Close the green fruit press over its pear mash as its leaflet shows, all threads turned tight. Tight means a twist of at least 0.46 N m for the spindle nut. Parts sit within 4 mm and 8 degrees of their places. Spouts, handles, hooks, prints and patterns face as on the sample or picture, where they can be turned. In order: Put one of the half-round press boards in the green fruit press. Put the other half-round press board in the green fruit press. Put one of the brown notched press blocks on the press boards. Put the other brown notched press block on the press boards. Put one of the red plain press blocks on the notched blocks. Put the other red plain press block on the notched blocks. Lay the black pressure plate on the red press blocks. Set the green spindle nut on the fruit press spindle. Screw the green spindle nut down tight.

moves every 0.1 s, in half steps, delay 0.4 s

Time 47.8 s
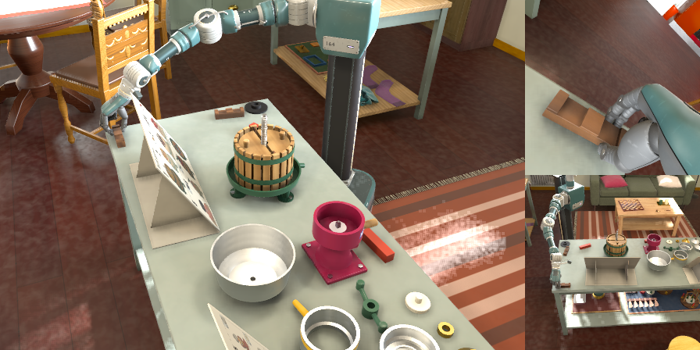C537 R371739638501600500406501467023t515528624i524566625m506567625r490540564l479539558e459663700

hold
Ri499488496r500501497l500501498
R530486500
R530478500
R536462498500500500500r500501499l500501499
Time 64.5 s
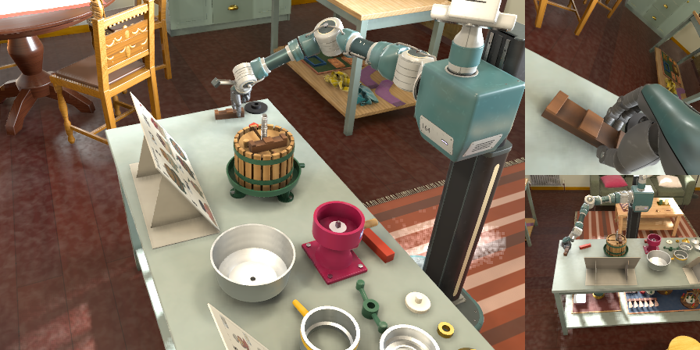C537 R479739676500600500481500598026t515524625i524565626m506564626r490540566l479539560e567655652

Rr500500497l501501498
Rm500489496r500500497l501500498
Rr500500497l500500498
hold
Rt503523493r500501497l500500498
hold
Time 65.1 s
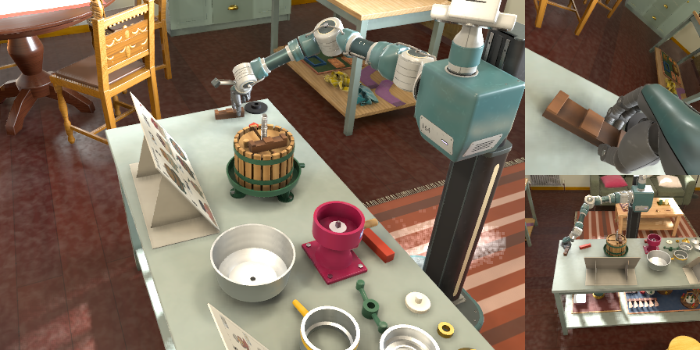C537 R479740676500600500481500598022t515527624i523564626m506565625r490540562l479540556e567655652

Rl500501498
R510496502
Rr499501499l500501499
hold
hold
R508486500r500502499l500501499
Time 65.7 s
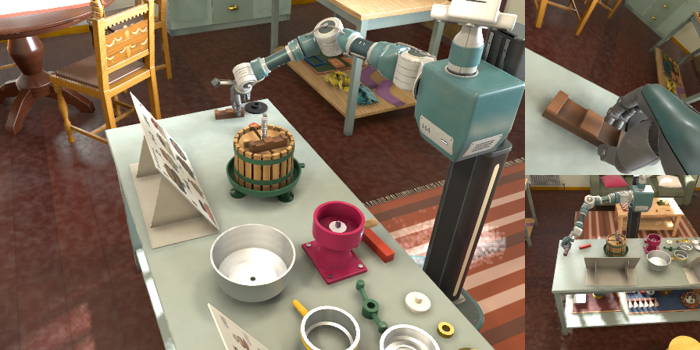C537 R479740676500600500481500598022t515527624i523564626m506565625r490541557l479540552e567655652

R508474500
R508454500
R508438502
R508428502
R508430500
R508446500
